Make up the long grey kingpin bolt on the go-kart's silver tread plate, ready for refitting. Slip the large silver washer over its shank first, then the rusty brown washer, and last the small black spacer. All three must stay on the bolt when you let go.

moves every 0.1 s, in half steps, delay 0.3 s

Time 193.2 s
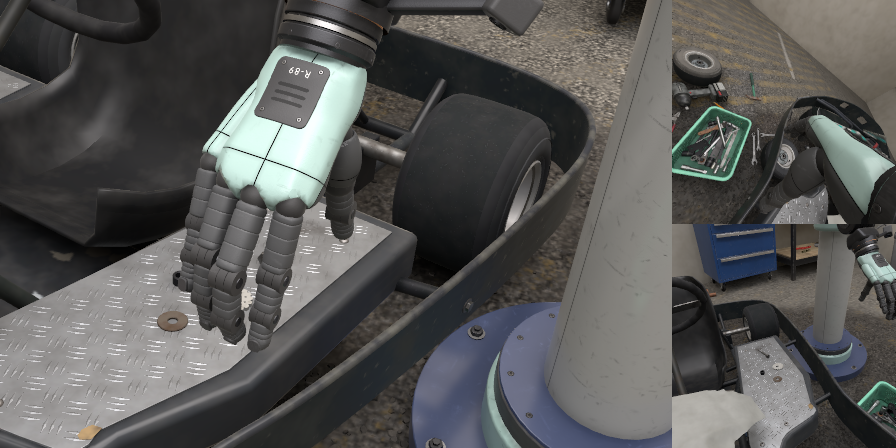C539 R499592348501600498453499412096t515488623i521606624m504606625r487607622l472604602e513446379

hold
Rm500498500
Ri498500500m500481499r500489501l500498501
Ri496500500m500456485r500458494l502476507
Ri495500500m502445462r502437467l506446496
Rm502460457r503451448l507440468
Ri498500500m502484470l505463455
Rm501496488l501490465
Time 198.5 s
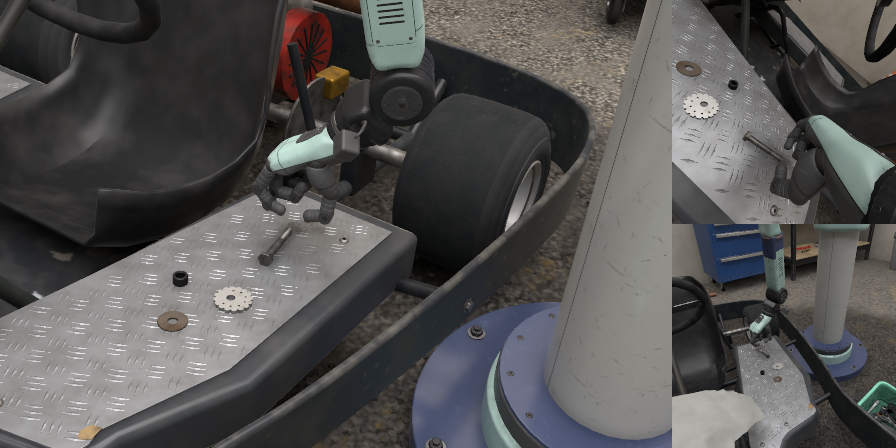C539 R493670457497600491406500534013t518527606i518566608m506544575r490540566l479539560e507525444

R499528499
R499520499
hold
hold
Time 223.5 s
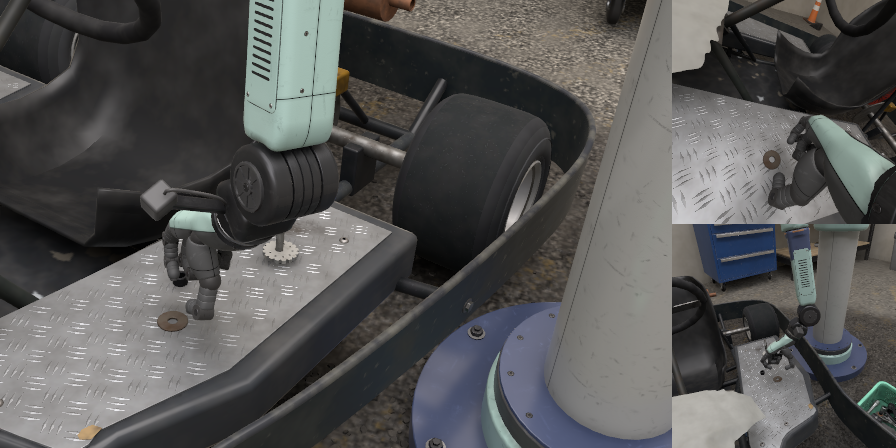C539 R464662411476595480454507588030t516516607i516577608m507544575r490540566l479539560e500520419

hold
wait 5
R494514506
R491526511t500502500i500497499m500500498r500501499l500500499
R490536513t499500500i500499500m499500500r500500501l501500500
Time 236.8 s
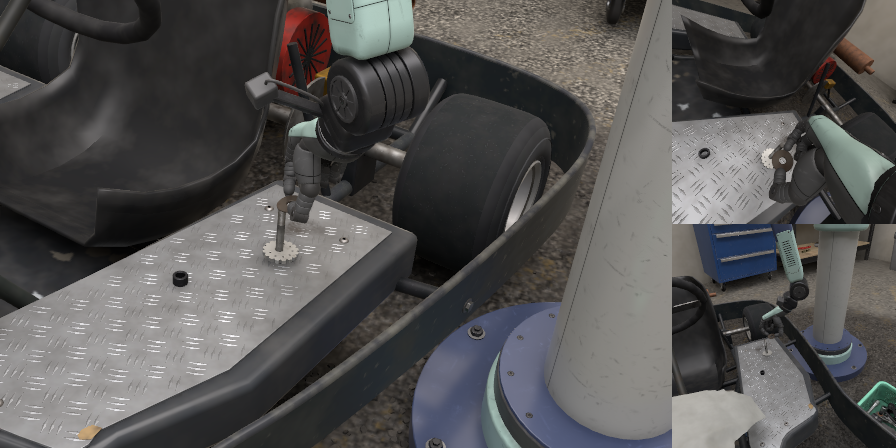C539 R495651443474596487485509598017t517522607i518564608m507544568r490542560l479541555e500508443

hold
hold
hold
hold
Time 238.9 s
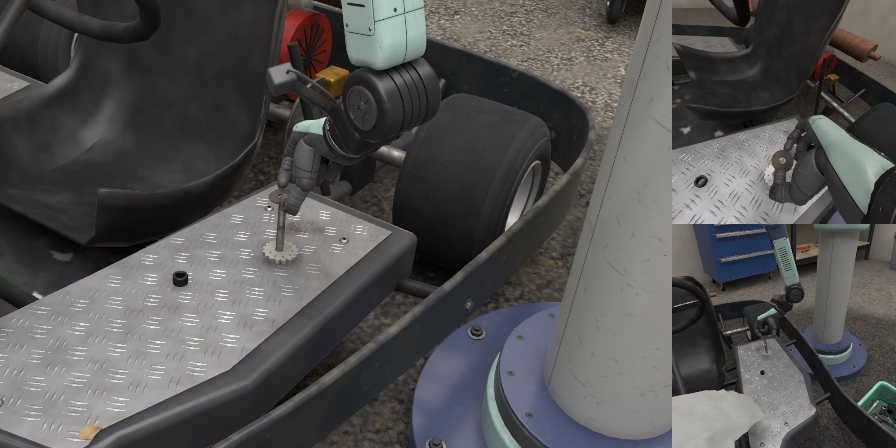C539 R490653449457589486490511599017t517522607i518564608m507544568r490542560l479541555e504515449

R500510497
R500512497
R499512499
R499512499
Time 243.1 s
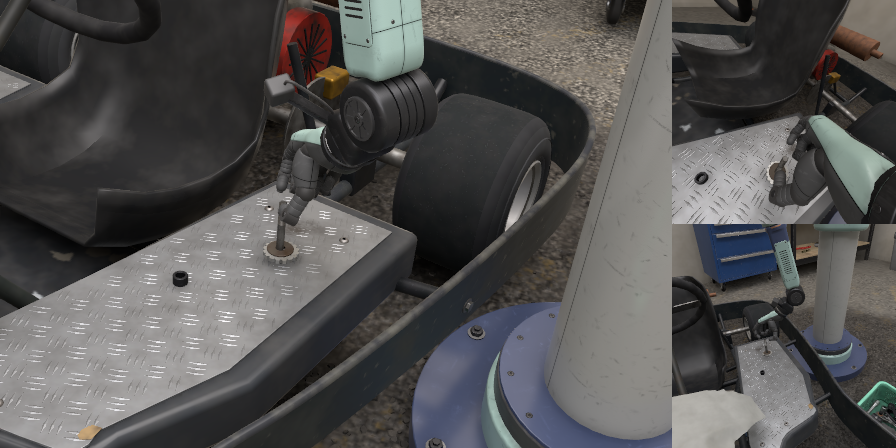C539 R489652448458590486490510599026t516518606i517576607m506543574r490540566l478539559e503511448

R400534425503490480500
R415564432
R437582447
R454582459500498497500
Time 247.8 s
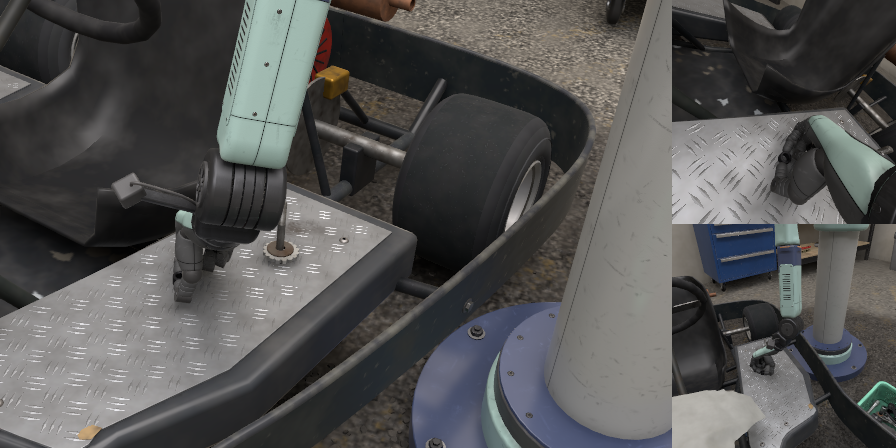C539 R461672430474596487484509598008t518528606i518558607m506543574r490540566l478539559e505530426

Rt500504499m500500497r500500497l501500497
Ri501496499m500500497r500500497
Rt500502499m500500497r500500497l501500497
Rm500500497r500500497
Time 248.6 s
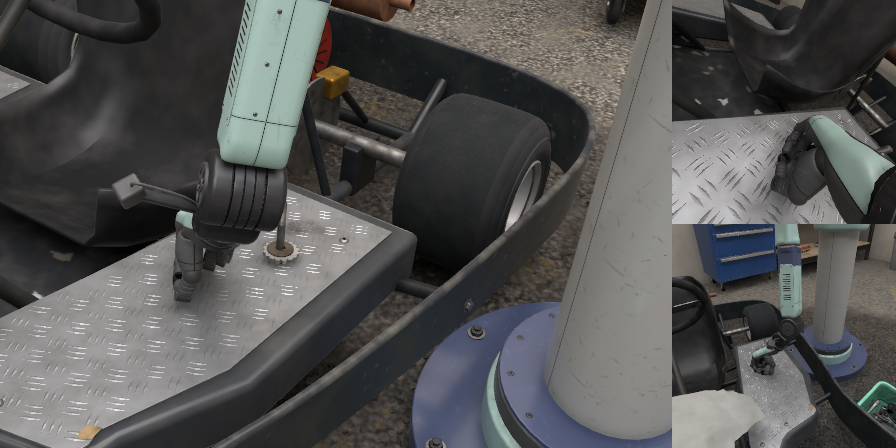C539 R461672429474596487484509598006t518530606i519558608m506543568r490540561l479539555e505530426

R500498500
R501490501m500501499r500501499l500501499
R501482501
R504474504t500500499i500496498r499501499
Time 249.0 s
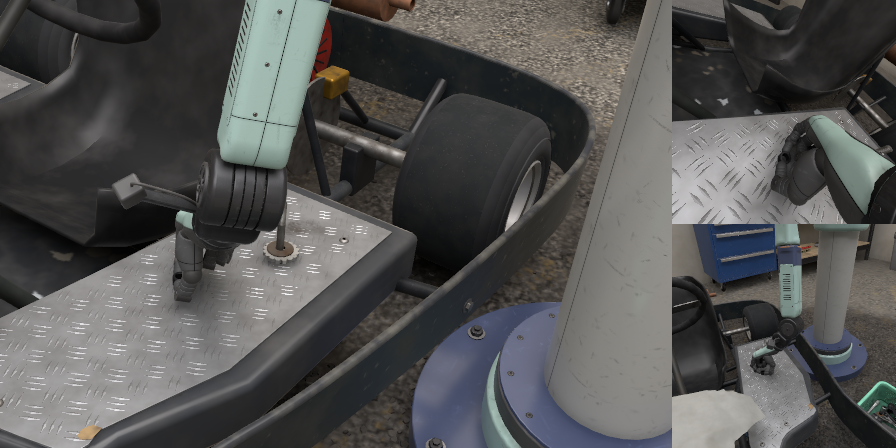C539 R461672429474596487484509598006t518530606i519558608m506543566r490541559l479540553e505530426

R511466509i500497498m500500501r499501501l500500501
R523456517m500500502
R541436527r500500502l501499502e476426535
R556418537m500500502
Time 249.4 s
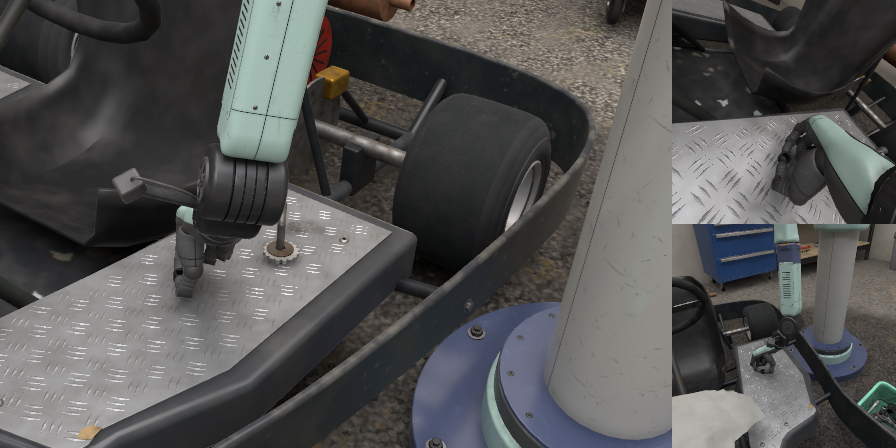C539 R462669430474596486484509598006t518530606i518558608m506544565r490542558l478541552e503526427

R572410544
R585416548
R596440554
R603468553t500502500i501497499e505468557
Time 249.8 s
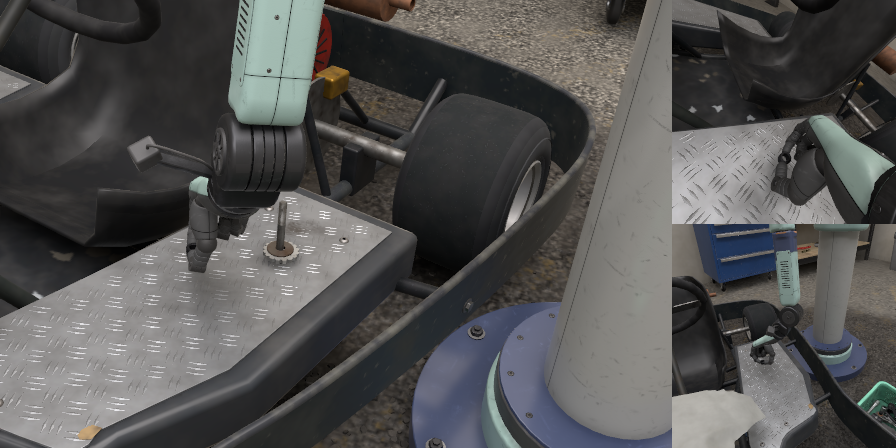C539 R470658435474596486484509598007t518529606i518558608m506544567r490542560l479540554e499514432

R602492551i501496498m500500499r500500499
R593504546l500501499
R573508534t500501499i500496498
R554508526m500500501l500500501
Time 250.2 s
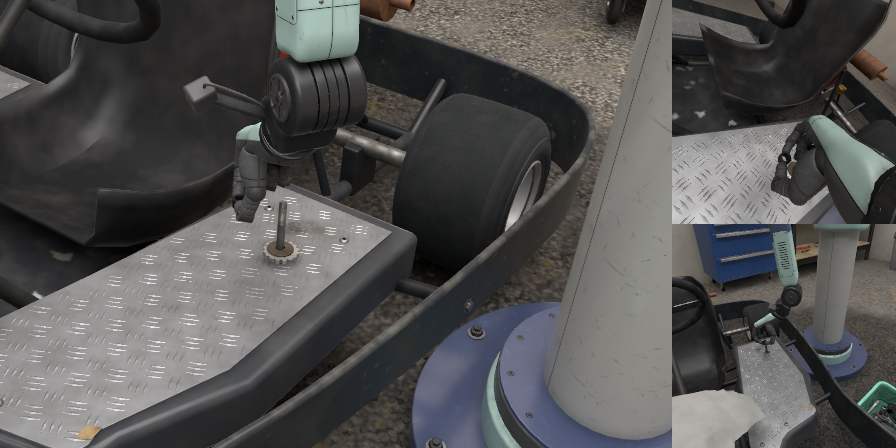C539 R483650442474596487484509598006t518530606i519558608m506544567r490542560l479540554e499506441

R531504514r500500501
hold
R506500503
hold
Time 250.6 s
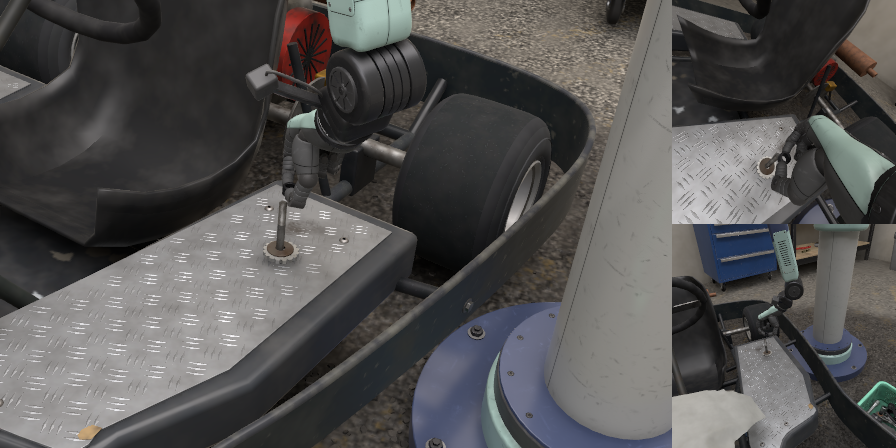C539 R494651447474596486484509598006t518530606i518558608m506544567r490542559l478540554e501508445

hold
hold
hold
hold
hold
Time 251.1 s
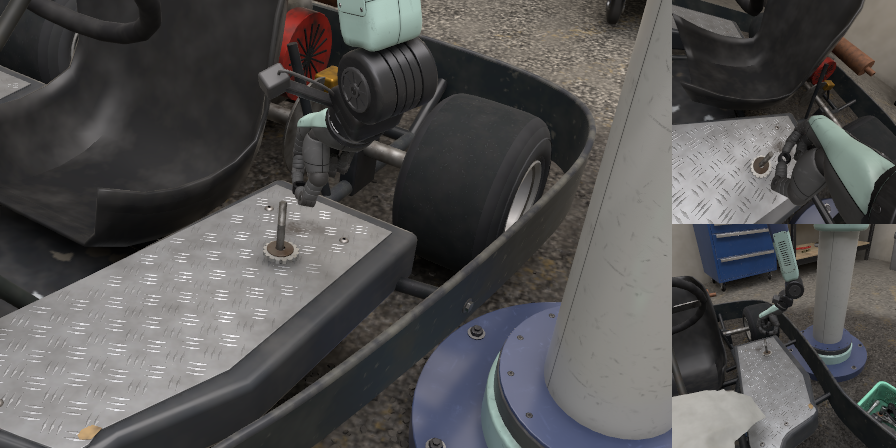C539 R496651448474596487484509598006t518530606i518558608m506544568r490542560l478540555e501508445

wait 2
R486502503
R475502506
R469506506
R473508504
R482512501
R492514500
hold
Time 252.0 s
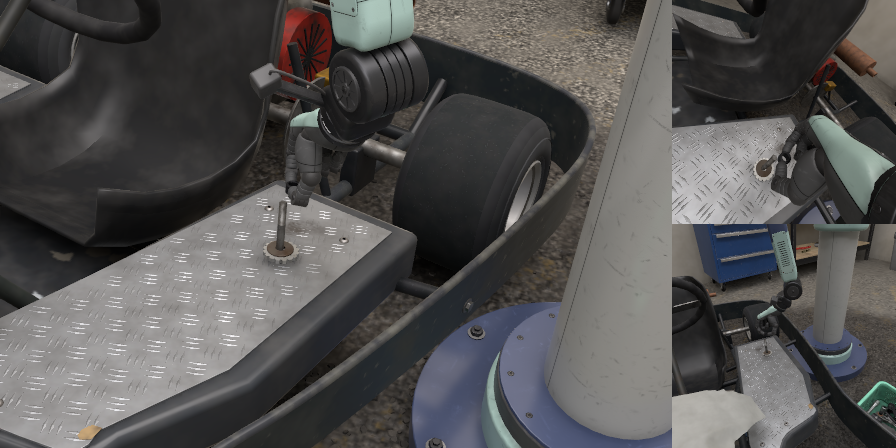C539 R492652449474596487484509598006t518530606i518558608m506544568r490542560l478540555e501508445

hold
R500504500
R500502500
hold
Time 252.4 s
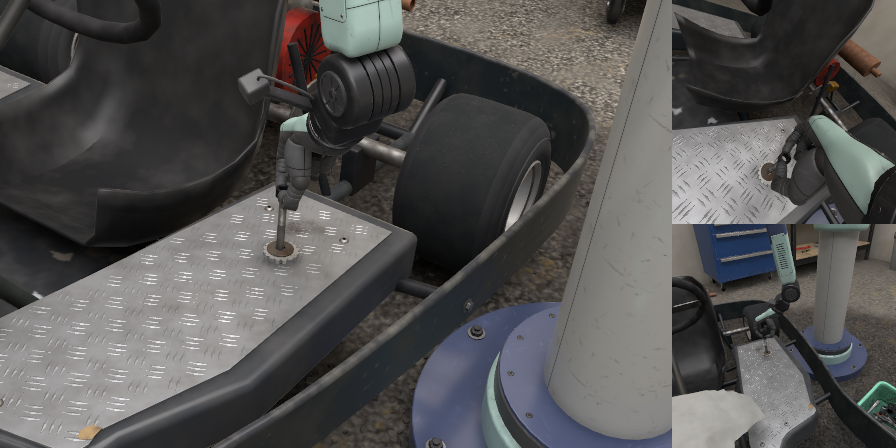C539 R491654449474596486484509598006t518530606i518558608m506544568r490542560l478540555e501510444

hold
R500502500
R500504500
R499508499
R499510499
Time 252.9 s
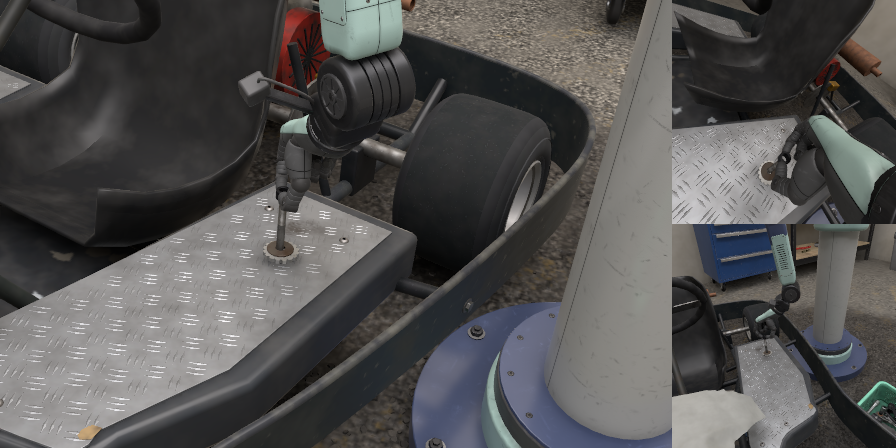C539 R491654449474596487484509598006t518530606i518558608m506544568r490542560l478540555e501510444

R500510497
R501510499
R500508500
hold
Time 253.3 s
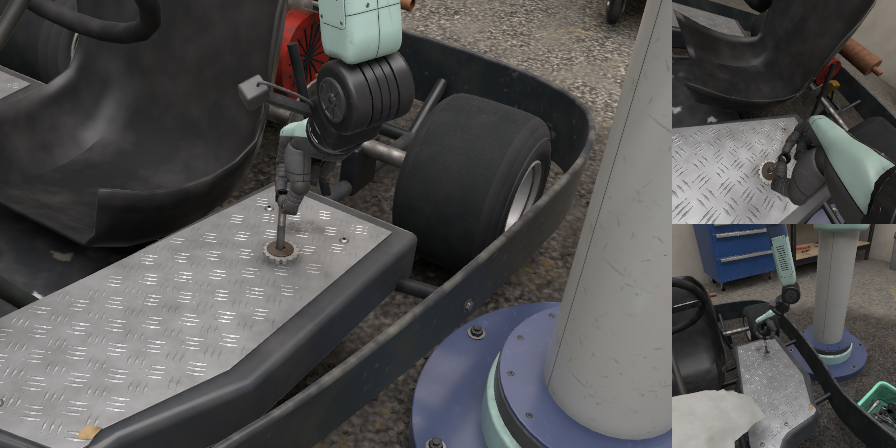C539 R491655449474596487484509598006t518530606i518558608m506544568r490542560l478540555e502511444

hold
R500500500
hold
hold
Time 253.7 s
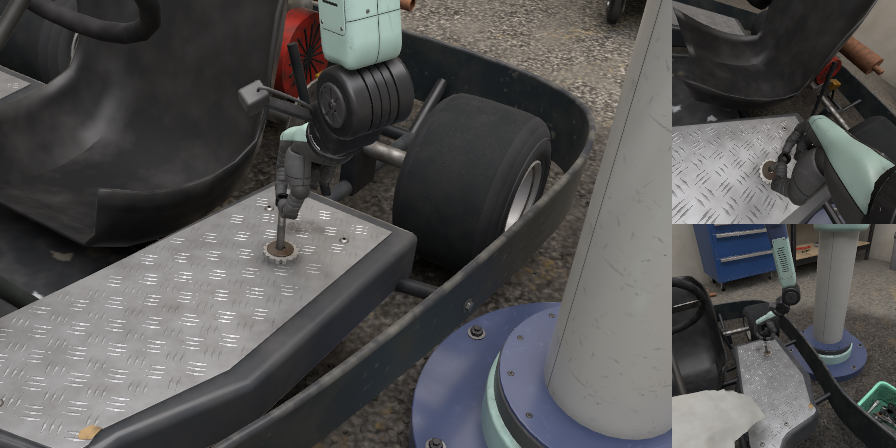C539 R491656449474596487484509598006t518530606i518558608m506544568r490542560l478540555e502512444

R500516497
R499534496
R499554493
R497562492
R497562492
R497554494e518552493
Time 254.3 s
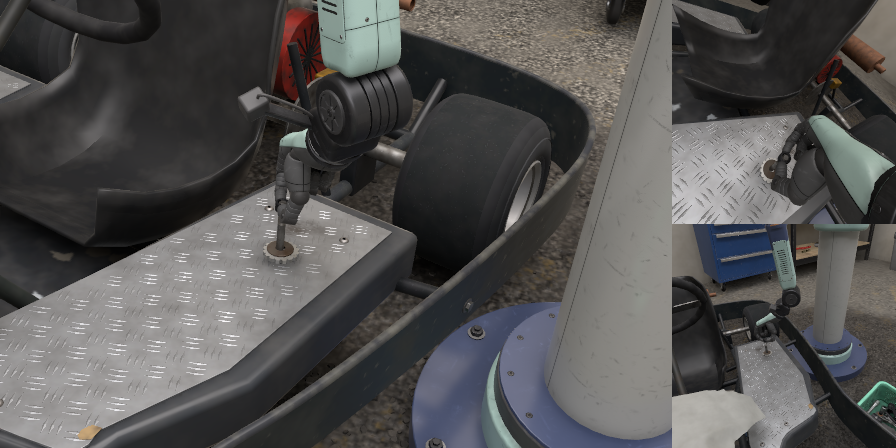C539 R490660448474596487484509598006t518530606i518558608m506544568r490542560l478540555e503516443

R499542496
R497530497
R500518497
hold
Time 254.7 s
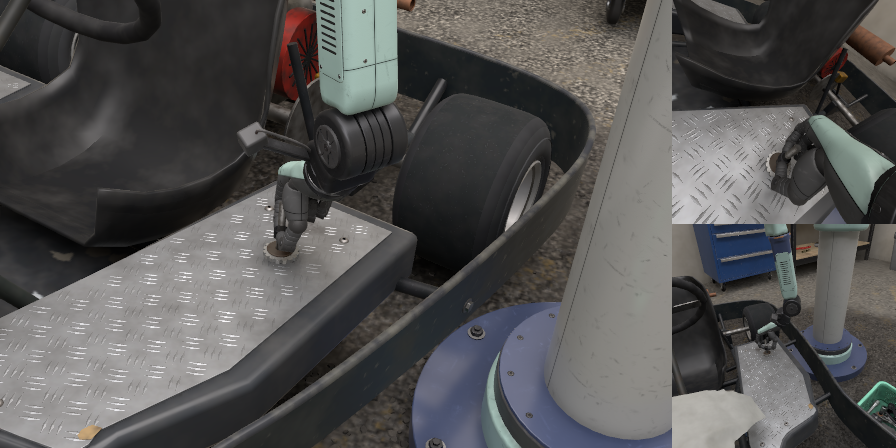C539 R490669447474596487484509598006t518530606i518558608m506544568r490542560l478540555e505525441

hold
hold
hold
Ri500498499
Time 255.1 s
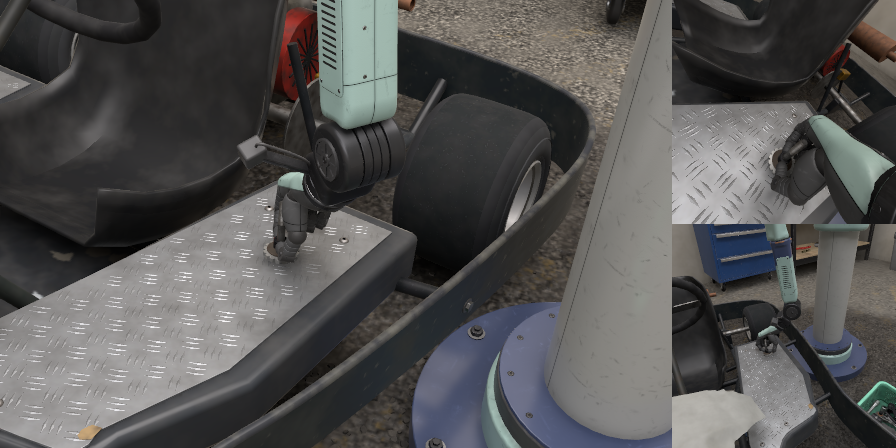C539 R490672447474596487484509598006t518530606i518558608m506544568r490542560l478540555e506527440

Rt499500500i500499500
Rt500498500i500502500
Rt500495501i500504500
hold
Rt500499500i499506500m500500501r500500501l500500501
Rt500502499m500499504r500499503l500500502
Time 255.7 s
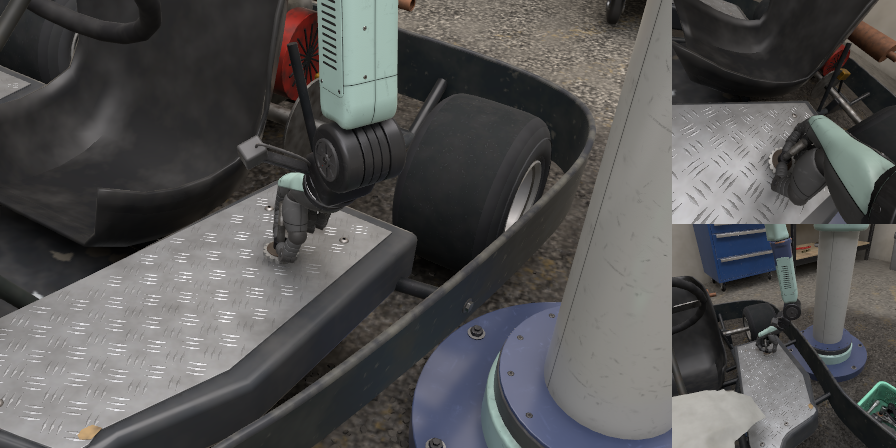C539 R490672447474596487484509598008t518529607i518559608m506544568r490542560l478540555e506527440

Rm500499505r500498503
Rm500500504r500499503l500500502
Rt500501500m500500503r500500502
R500494500500498500500r500500502l500500501
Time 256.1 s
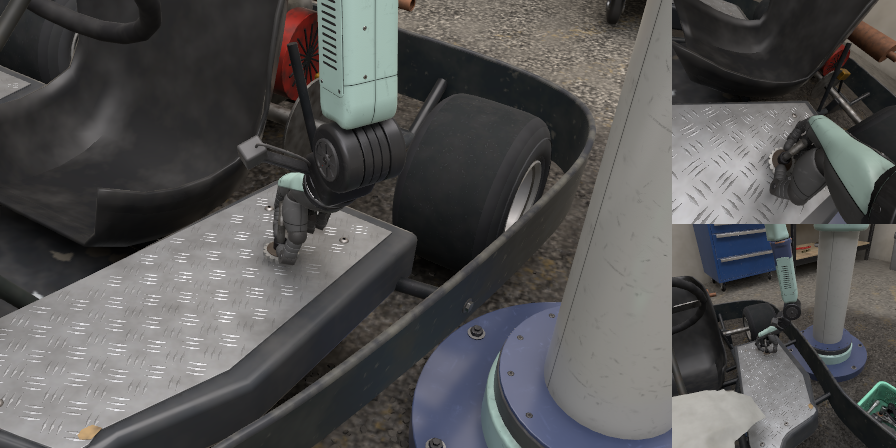C539 R490672447474596487484509598013t518527606i517566608m506543570r490541562l478540556e506527440

R500482503501494499500l501500501
R500476503504488499500r500500501
R500478503506482497500
R500484503508476497500l500499501
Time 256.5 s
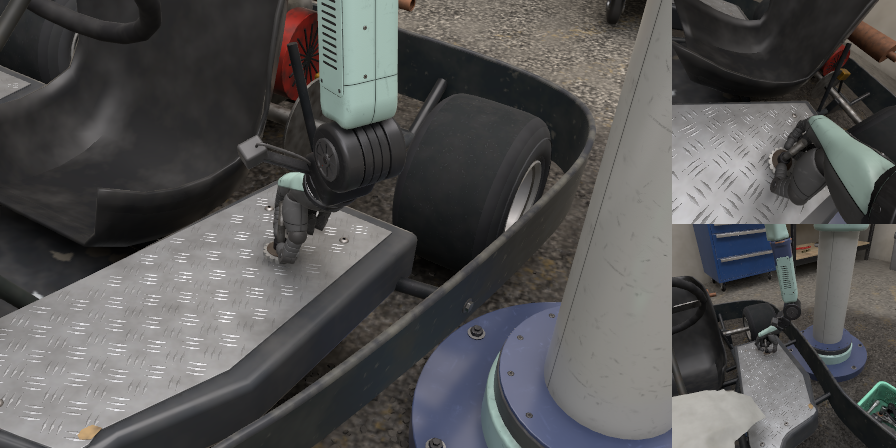C539 R490671447474596486483509598012t518528606i517566608m506543574r490540565l478540558e506526440

R501490501508472497500
R500490500510470496500
R499492501510470496500
R499490501510470496500
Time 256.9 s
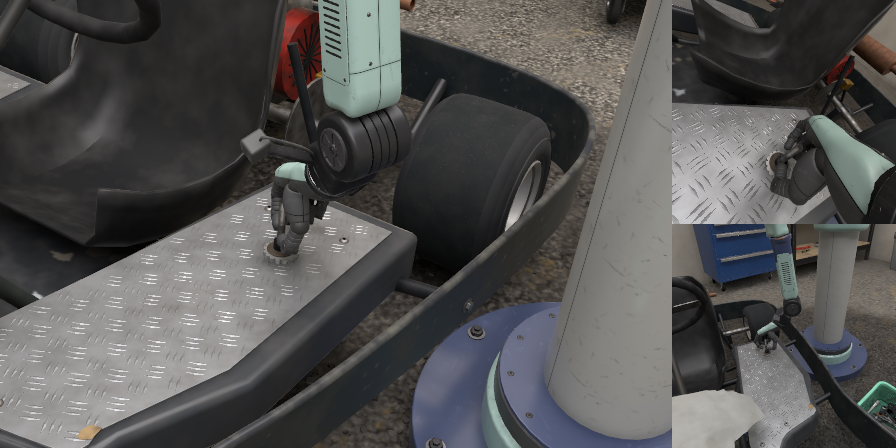C539 R490668447478597487470506595012t518528606i517566608m506543574r490540566l478539559e504523439

R500492500511470497500
R500492500510470499500
R499492499510470499500
R499492501510470496500
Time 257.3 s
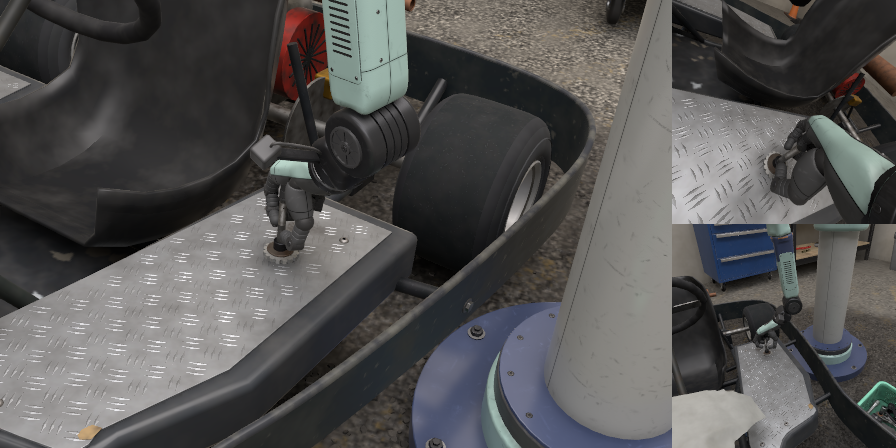C539 R490666448481598489457502590012t518528606i517566608m506543574r490540566l478539559e503522436

R499492501510470496500
R500492500510470496500
R500492500510470496500
R500492500510470496500
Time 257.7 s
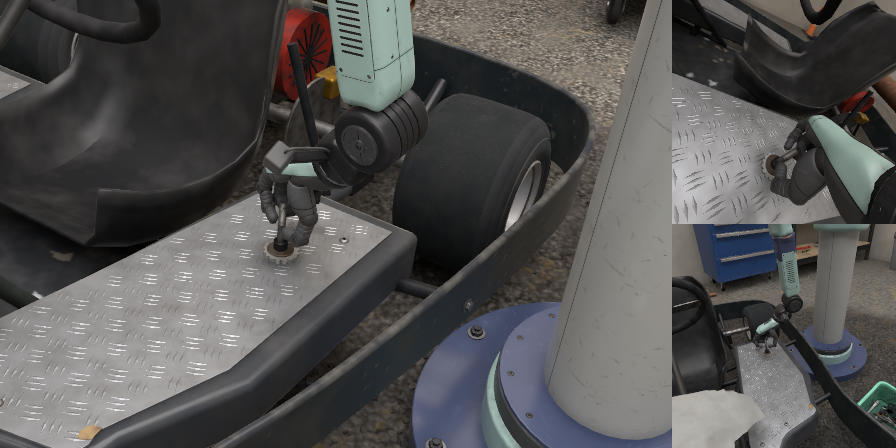C539 R490665448484598492442498582012t518528606i517566608m506543574r490540566l478539559e502522433

R500492500511470497500
R500492500511468497500
R500492500511468497500
R501492501510470496500
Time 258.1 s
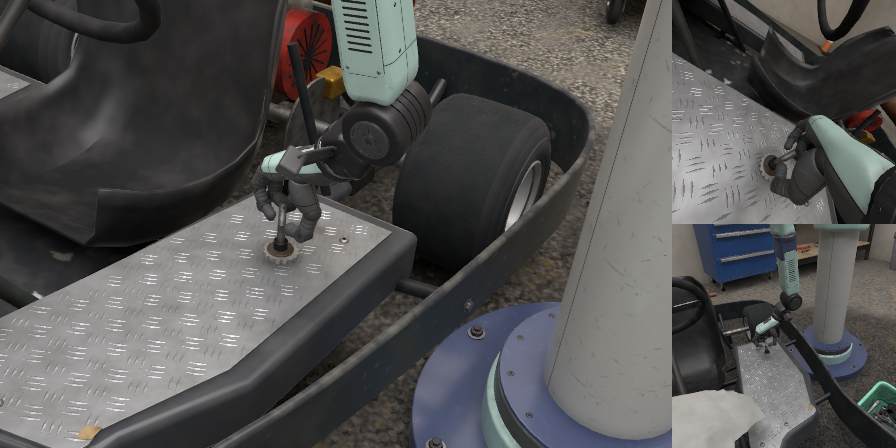C539 R490664448488599495430495571012t518528606i517566608m506543574r490540566l478539559e501521430

R500490500508470497500
R500490500508470497500
R500492500508470497500
R500492500510470496500
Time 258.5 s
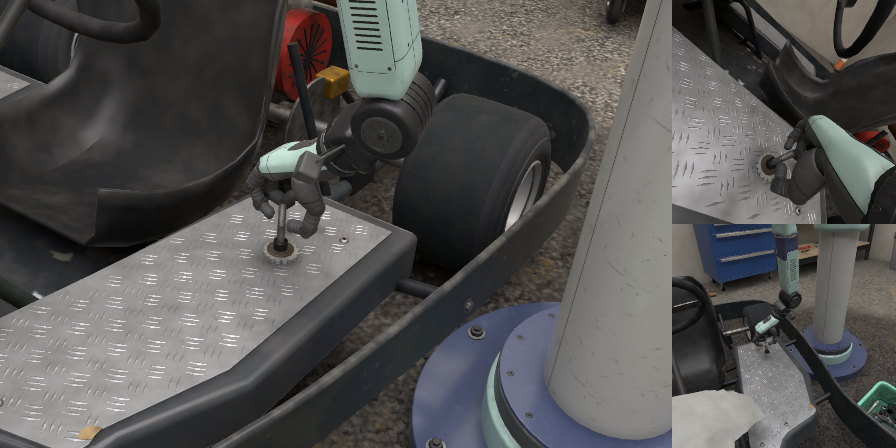C539 R490662448490600499417492556012t518528606i517566608m506543574r490540566l478539559e501521426

R500492500510472496500
R500492500508474497500
R500494500507480499500
R500496500504486499500
